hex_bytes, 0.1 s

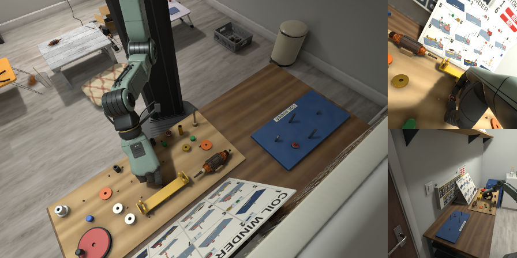R -164 662 263, 0 100 0, 37 0 -93, 7, tips 22 38 129, 24 75 131, 8 52 89, -13 49 80. Base. Camera 673, -4 84 54, 100 5 0

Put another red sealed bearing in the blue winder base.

800800800800800800ED680D81C7F680D7EE7F78008007F3800800800800800800
